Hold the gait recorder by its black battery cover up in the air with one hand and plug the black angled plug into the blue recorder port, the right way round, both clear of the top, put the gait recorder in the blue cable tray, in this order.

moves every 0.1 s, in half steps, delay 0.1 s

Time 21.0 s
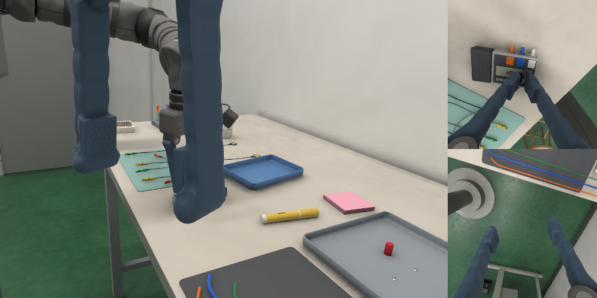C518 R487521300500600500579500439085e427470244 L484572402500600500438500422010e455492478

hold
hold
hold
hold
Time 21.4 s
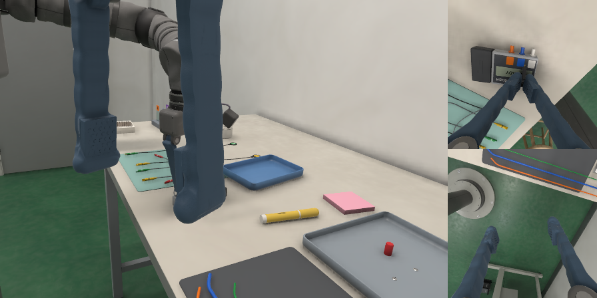C518 R487521300500600500579500439085e427470244 L485572402500600500438500422003e455492478

hold
hold
hold
L500504500
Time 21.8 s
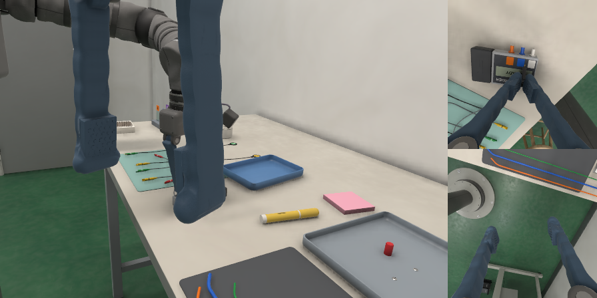C518 R487521300500600500579500439085e427470244 L485572402500600500438500422003e455492478

L500506500
L500510500
L500512500
hold
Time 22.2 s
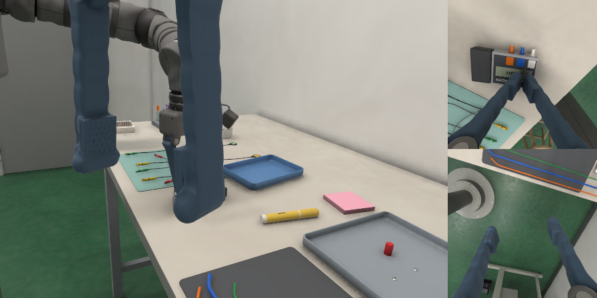C518 R487521300500600500579500439085e427470244 L485572402500600500438500422003e455492478

hold
hold
hold
hold
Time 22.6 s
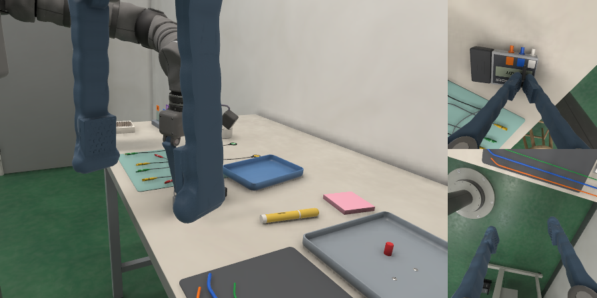C518 R487521300500600500579500439085e427470244 L485572402500600500438500422003e455492478

hold
hold
hold
hold
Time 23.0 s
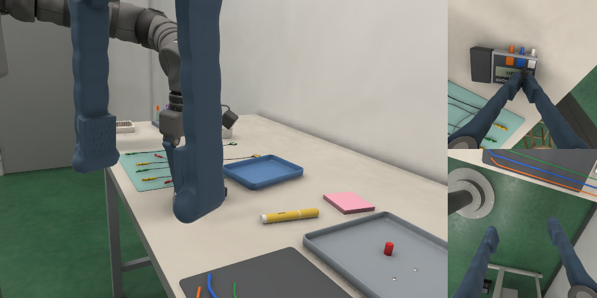C518 R487521300500600500579500439085e427470244 L485572402500600500438500422003e455492478

hold
hold
hold
hold
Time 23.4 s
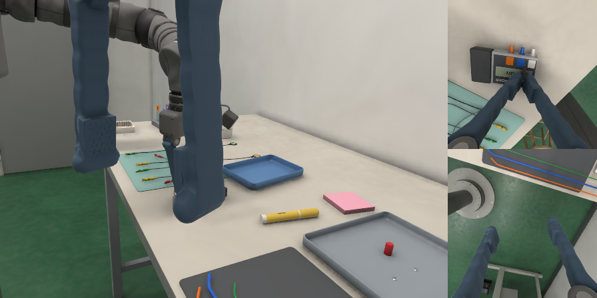C518 R487521300500600500579500439085e427470244 L485572402500600500438500422003e455492478

hold
hold
L500510500
L500510500500500500510
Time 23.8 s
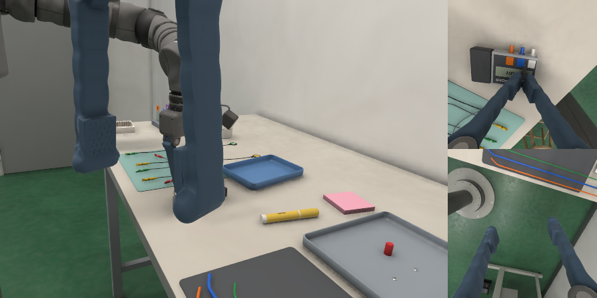C518 R487521300500600500579500439085e427470244 L485572402500600500438500422003e455492478

L500510500500500500504
hold
L500508500
L500506500
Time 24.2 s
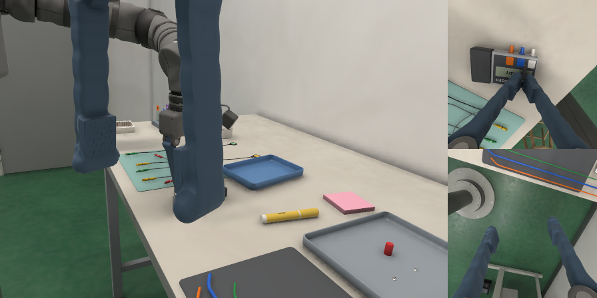C518 R487521300500600500579500439085e427470244 L485572402501600500438500422003e455492478

L502498498
L504498498
L506498496
L506498496
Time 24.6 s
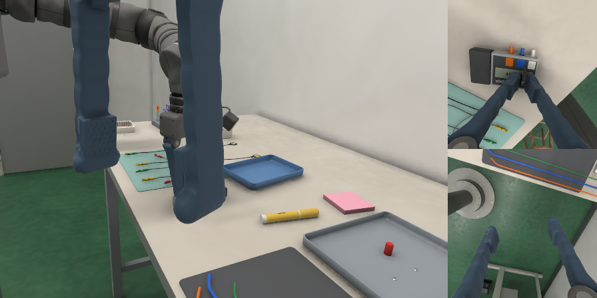C518 R487521300500600500579500439085e427470244 L485573401500600500438500422010e455492478

hold
hold
hold
L500500500500500500490
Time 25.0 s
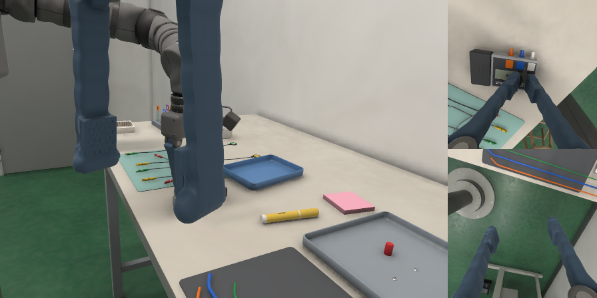C518 R487521300500600500579500439085e427470244 L485573401500600500438500422010e455492477

hold
hold
hold
hold
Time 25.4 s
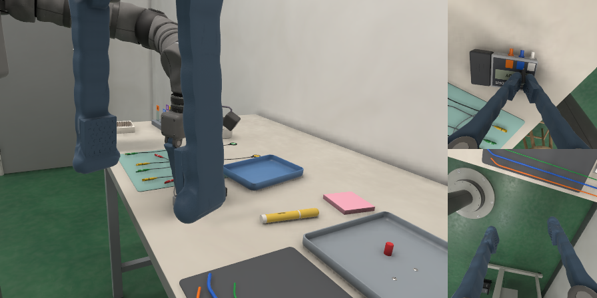C518 R487521300500600500579500439085e427470244 L486573401500600500438500422004e455492477

hold
hold
hold
hold
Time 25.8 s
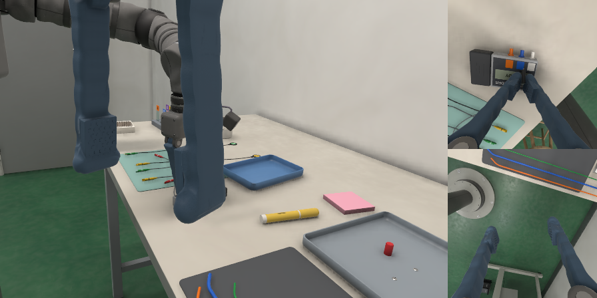C518 R487521300500600500579500439085e427470244 L485573401500600500438500422004e455492477

L500504500
L500506500
L500510500
L500512500
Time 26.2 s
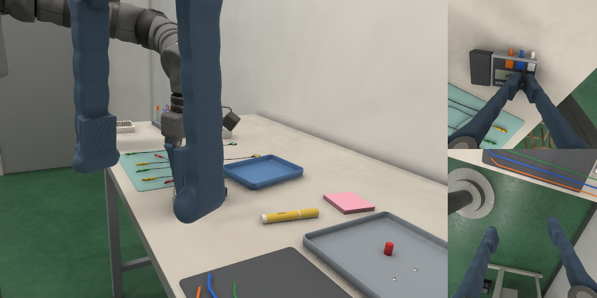C518 R487521300500600500579500439085e427470244 L486573401501600500438500422004e455492477

hold
hold
hold
hold
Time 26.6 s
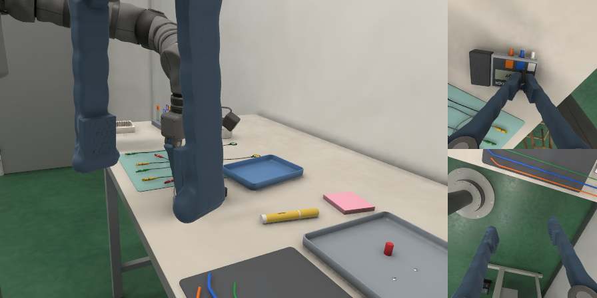C518 R487521300500600500579500439085e427470244 L486573401501600500438500422004e455493477

hold
L500482500502494502500
L500454502506488504500
L500428506508482503500
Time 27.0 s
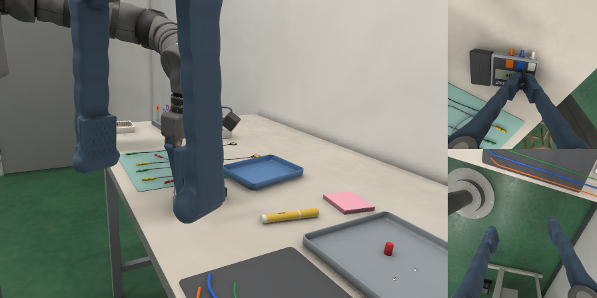C518 R487521300500600500579500439085e427470244 L486572401500600500439500421004e455492477

L501416512510478505500
L502426522511470509500
L502440528511462515500
L503452536513458517500
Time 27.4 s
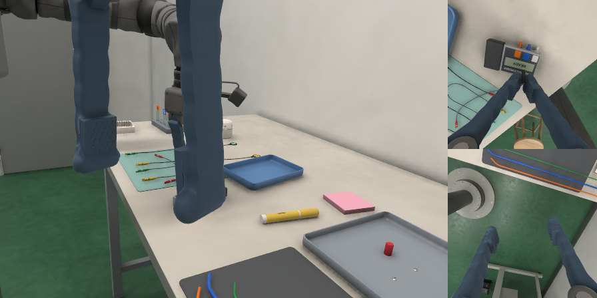C518 R487521300500600500579500439085e427470244 L486560403497600505450503413004e456485476

L503458542514456519500
L504460546514454519500
L504464548514454519500
L506464548514454519500
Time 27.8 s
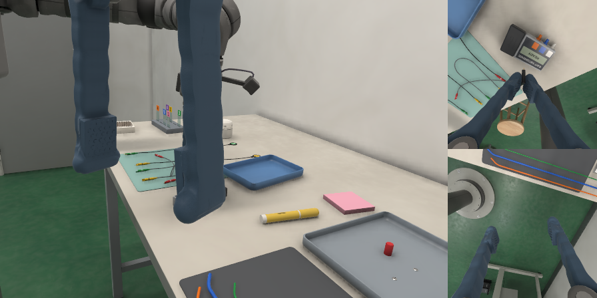C518 R487521300500600500579500439085e427470244 L486554410485598510472505404004e457479476

R500502504 L504464548514454519500
R502506524 L504466548514454519500
R504510548498500502500 L504466548513454517500e498486506
R505514566496500502500 L506466550513456517500e497488508
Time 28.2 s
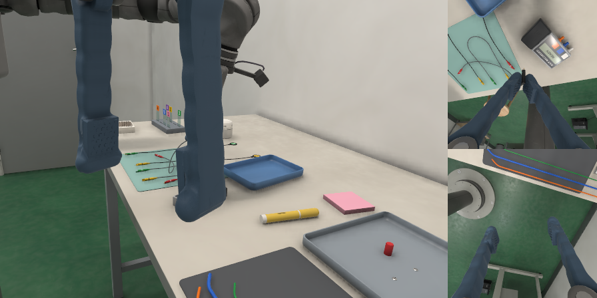C518 R487522301500600500579500439085e427470244 L487548417472595511497511401004e457476477

R506518574 L506468550514456519500
R506518578496500502500 L504470550514456519500
R506518578 L504472550514454519500
R506518580498500502500 L506474548510454519500
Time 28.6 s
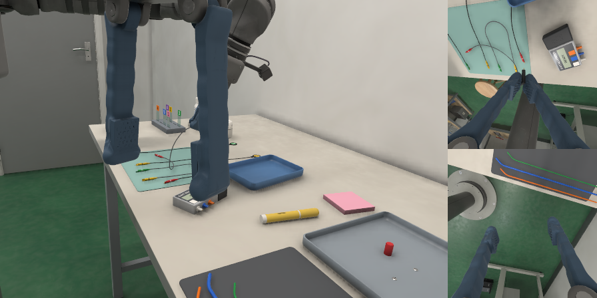C518 R488525313499600497579499439085e437468249 L488543425460591510520519404004e456474478

R506518578498500502500 L506476544506454520500
R506518578498500502500 L503480542500456520500
R506518578498500502500 L503482540496456520500
R506518578498502502500 L503484538494456521500
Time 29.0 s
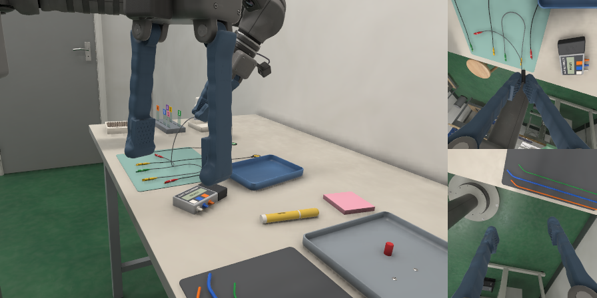C518 R489527325497600495579499439085e447468256 L489539432449586500541524412004e455473481

R506520578496502502500 L505486536492454521500
R508520578 L505486536492454521500
R506520578498500502500 L505486538492454521500
R506522578498500504500 L505488538492454521500
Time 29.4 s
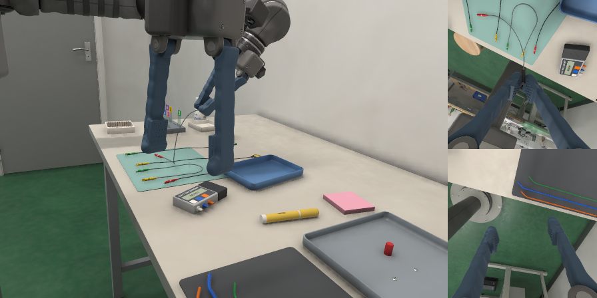C518 R491531338496600493579499438085e457468265 L489537438442579483559527424004e453475485

R506522578 L505490538492454521500
R506524578498500502500 L507490540490454521500
R506526576496500502500 L507490540492454521500
R506526576 L507490540492454521500
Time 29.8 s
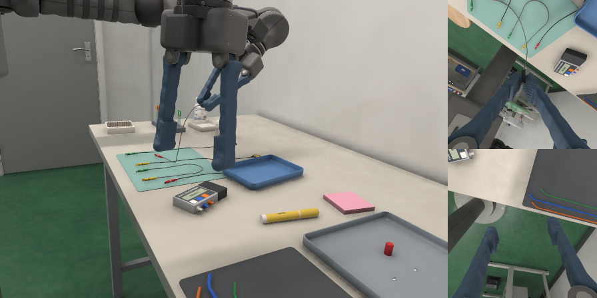C518 R492534350494600492579500438085e466470275 L490535444440571464573531439004e451478491

R506528576 L507490538492456521500
R506528576498500500500 L507490538490456521500
R506530576 L509490537490454521500
R508530576498500502500 L509490537489454519500
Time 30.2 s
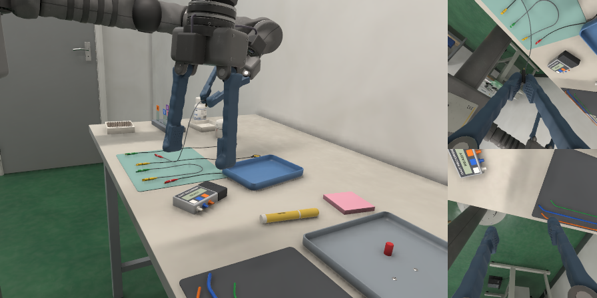C518 R493538362493599490579499438085e473472287 L492533450443562446582537457004e447482497

R506532574 L509492533489454517500
R506532572 L506494522485454513500
R506534572500500500500 L505496510483454509500
R506536572498500500500 L504496502478454506500
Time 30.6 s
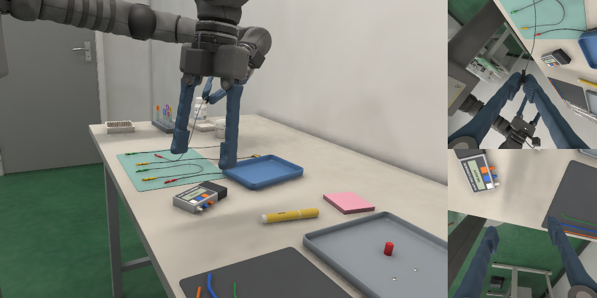C518 R494543372492599489579500438085e478475298 L493532455452555431587542473004e441487504

R506536574 L506496500478454504500e424568556
R506536574 L506496500476454504500
R506536574500500500500 L506496500478452504500
R506536572498500502500 L506496500478452504500
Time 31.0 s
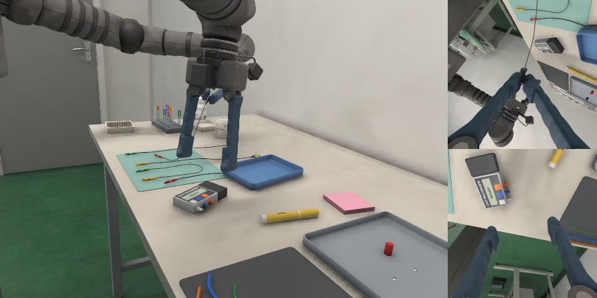C518 R495549385491599488579500438085e481478310 L493532455472544415590543492004e430497513

R508534572 L506494500476452504500
R508534572 L506494500476452504500
R506536572 L506494500476452504500
R506536572498500500500 L506494502476454504500
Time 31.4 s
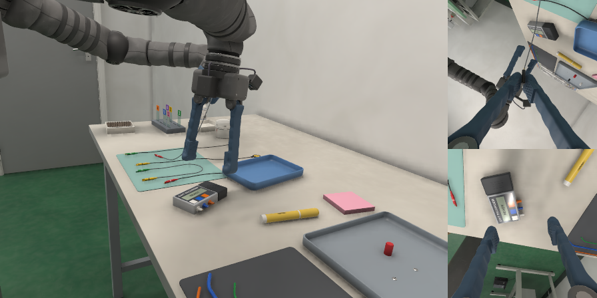C518 R496555397490599487579500438085e482481323 L494531454495533406589545511004e416506520

R506536572 L506496502476454504500
R506536572 L506496502478454504500
R506534570500500500500 L506496502478456504500
R504524550500500500500 L504496502484466501500
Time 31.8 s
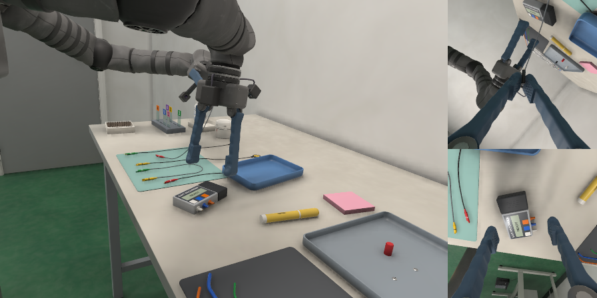C518 R497561408489598486578500438085e482485336 L495531454518521404583549526004e402512524

R502514530
hold
hold
hold
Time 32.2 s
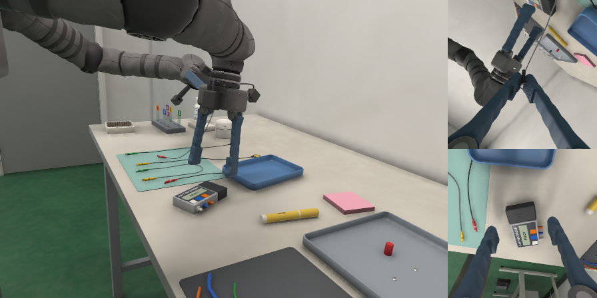C518 R497563413489598486578500438085e481486343 L496530454529516406579551533004e394515526

R500500500
hold
hold
R502524500500500500493
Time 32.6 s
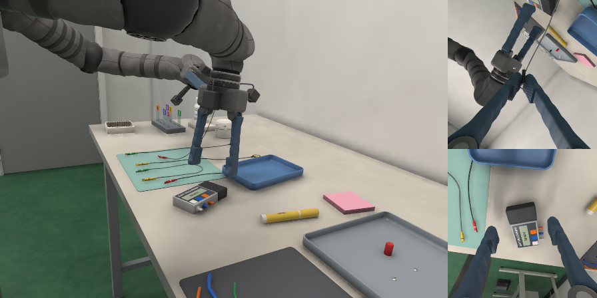C518 R497563413489598486578500438085e481487343 L496530454529516406579551533004e394515526

R504548500500498500500
R504560500
R504554500
R502544500
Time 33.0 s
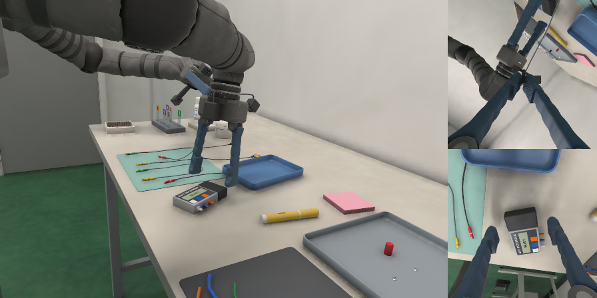C518 R498569413489598486579500438085e480490344 L496530454529516406579551533004e394515526

R500538500
R500530500
R500522500
R500518500
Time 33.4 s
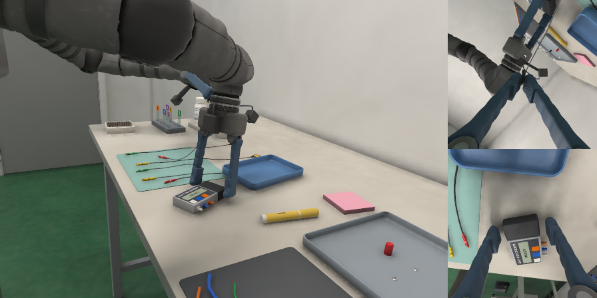C518 R498576413489598486579500439078e479493345 L496530454529516406579551533004e394515526

R500514500
hold
hold
hold
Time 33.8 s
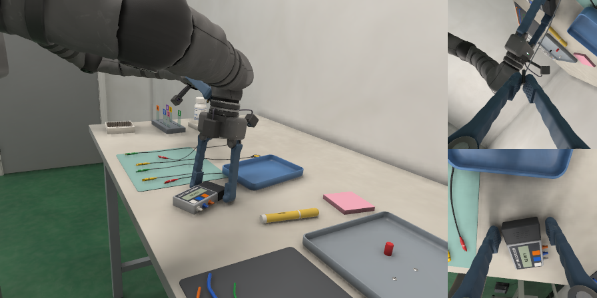C518 R498577413489598486579500439078e479495345 L496530454529516406579551533004e394515526

R500502500500500500460
R500502500500500500460
R500502500500500500460
hold
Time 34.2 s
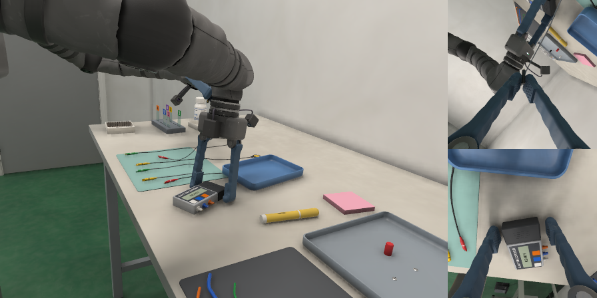C518 R498578413489598486579500439078e479495345 L496530454529516406579551533004e394515526

hold
R500502500500500500460
R498502500500500500490
R498502500500500500490
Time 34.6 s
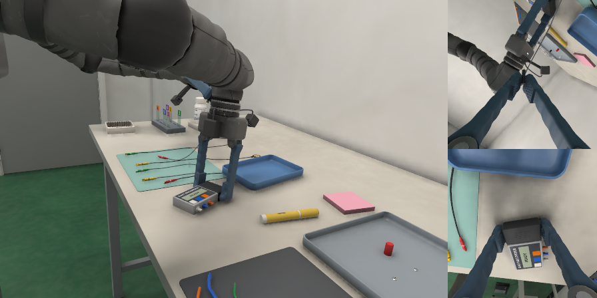C518 R498577413489598486579500439059e479495345 L496530454529516406579551533004e394515526

R498502500500500500490
hold
hold
hold
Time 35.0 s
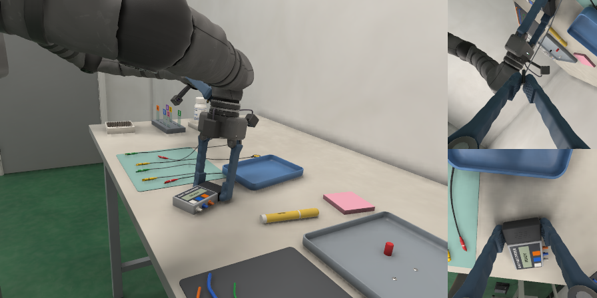C518 R498577413489598486579500439059e479495345 L496530454529516406579551533004e394515526

hold
hold
R500474500500496498500e504490496
R500444500500492498500
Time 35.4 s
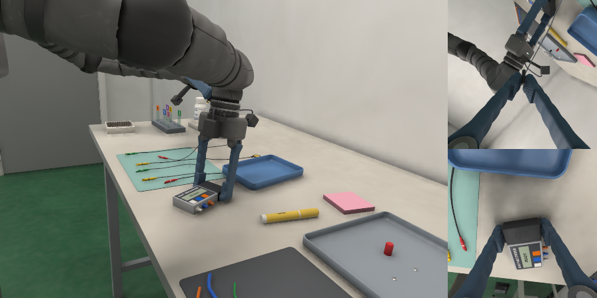C518 R498577413489598486579500439059e479495345 L496530454529516406579551533004e394515526

R500418498500490496500
R498410498500488496500
R496424494504482494500
R494440495507474489500
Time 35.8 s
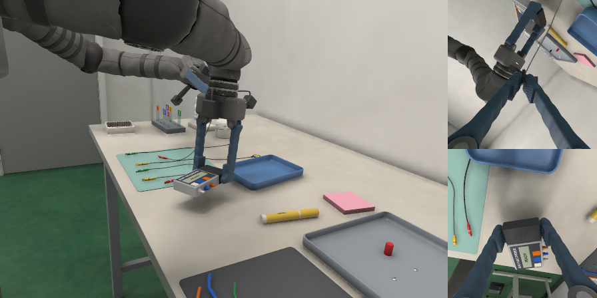C518 R498566413493599486582498443059e480489343 L496530454529516406579551533004e394515526

R495460492511466487500
R496472494513460485500
R496478496513458485500
R496482496515456485500
